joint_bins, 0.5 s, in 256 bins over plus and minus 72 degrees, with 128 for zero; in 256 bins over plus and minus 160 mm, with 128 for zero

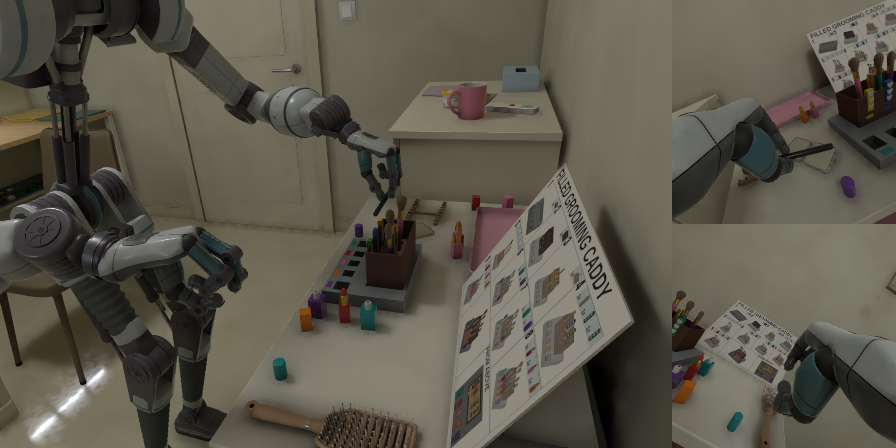R joints -16 44 5 132 -16 -23 56, 529 -341 162, 66 6 -75, 74 6 67, 10, tips 24 37 134, 26 80 135, 9 54 93. L joints 19 50 -22 119 23 -45 44, 620 256 89, 24 -23 -94, -96 5 -26, 0, tips 22 -42 153, 25 -70 155, 9 -55 82. Torso joints 518. Base. Camera 864 -794 528, -31 84 -44, 95 31 -7

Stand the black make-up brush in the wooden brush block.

128 128 128 128 128 128 128 21 128 128 128 128 128 128 128 128 128 147 138 111 130 143 132 100 0 128 124 126 128 131 127 128 127 125 128 128 128 128
